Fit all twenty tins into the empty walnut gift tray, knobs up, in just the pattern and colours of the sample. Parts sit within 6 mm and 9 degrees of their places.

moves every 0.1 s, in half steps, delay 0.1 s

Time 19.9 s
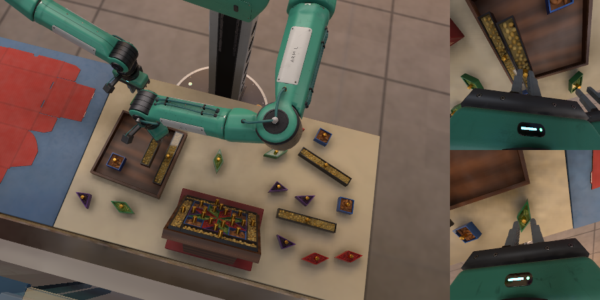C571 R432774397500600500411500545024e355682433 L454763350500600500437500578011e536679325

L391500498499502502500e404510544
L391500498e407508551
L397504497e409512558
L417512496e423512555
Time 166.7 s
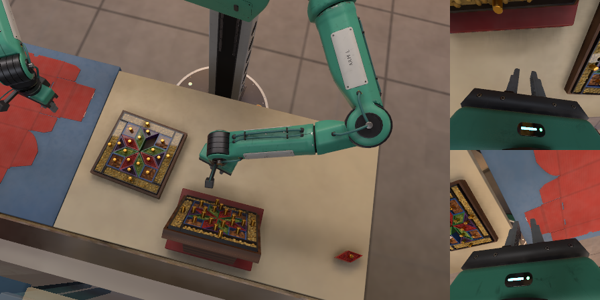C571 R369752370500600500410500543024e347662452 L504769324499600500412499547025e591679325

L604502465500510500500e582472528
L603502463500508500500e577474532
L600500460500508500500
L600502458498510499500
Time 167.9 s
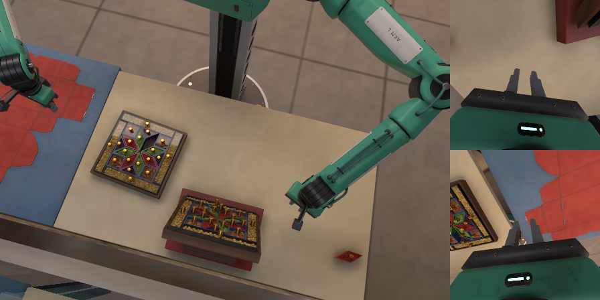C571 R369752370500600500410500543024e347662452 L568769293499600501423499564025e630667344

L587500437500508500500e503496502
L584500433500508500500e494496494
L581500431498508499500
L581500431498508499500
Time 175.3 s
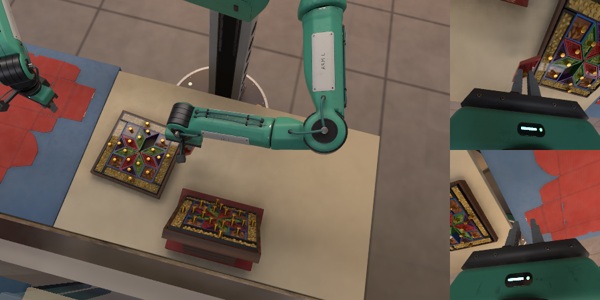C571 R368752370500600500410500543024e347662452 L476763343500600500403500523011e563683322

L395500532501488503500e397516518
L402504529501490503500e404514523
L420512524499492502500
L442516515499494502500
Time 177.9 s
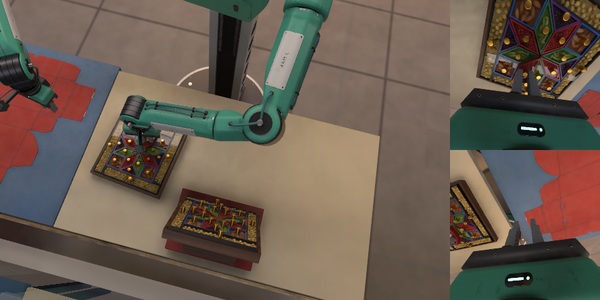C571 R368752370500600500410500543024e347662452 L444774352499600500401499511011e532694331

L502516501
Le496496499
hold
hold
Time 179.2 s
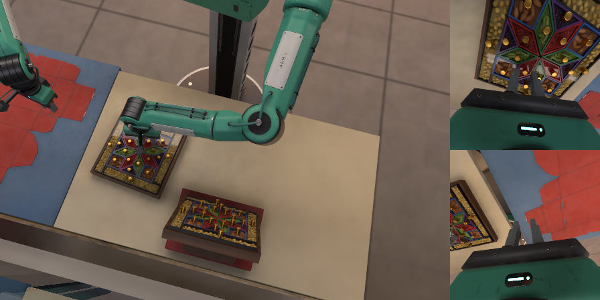C571 R368752370500600500410500543024e347662452 L444773351499600500401499511024e532694331

L517410485e525450473
L534416467e539446470
L551432452e556450470
L568460437
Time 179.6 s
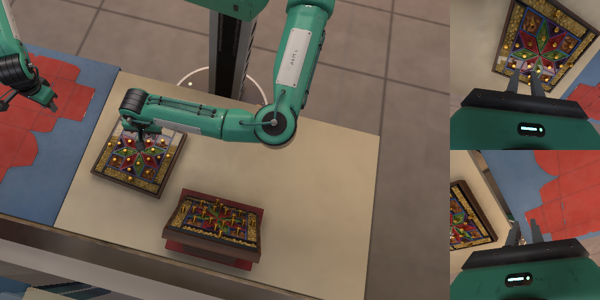C571 R368752370500600500410501543024e347662452 L449755346499600500401499511024e537684325

L573486429
L575498425
L573502429
L563502441e559486493
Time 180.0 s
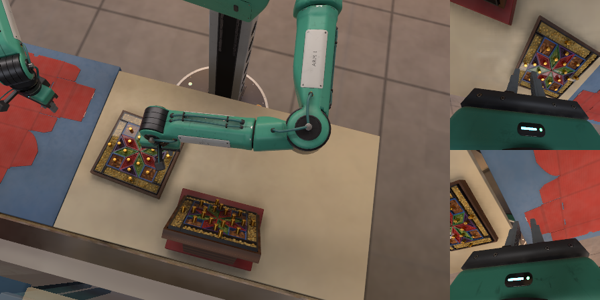C571 R368752370500600500410500543024e347662452 L465752330499600500401499511024e554679321

L549502455e541486496
L526500474
L510500492
hold
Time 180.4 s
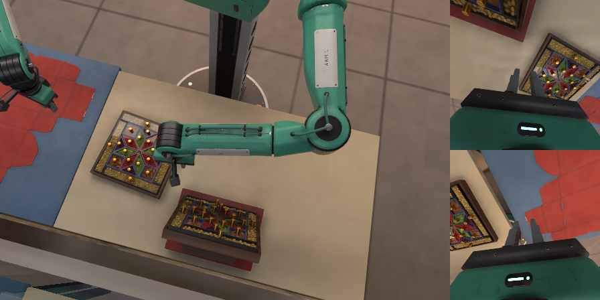C571 R369752370500600500410500543024e347662452 L473752322499600500401499511024e564677320

hold
L502502501
hold
hold
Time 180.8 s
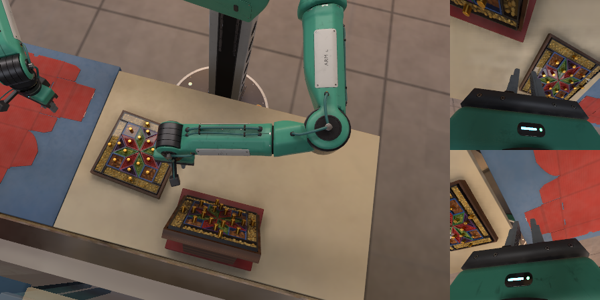C571 R368752370500600500410500543024e347662452 L473752322500600500401500511024e564677320

hold
hold
hold
hold
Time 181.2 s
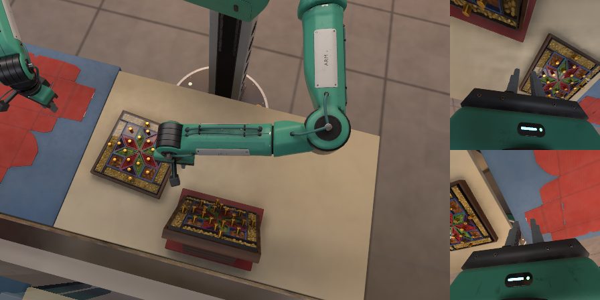C571 R368752370500600500410500543024e347662452 L473752322500600500401500511024e564677320

done
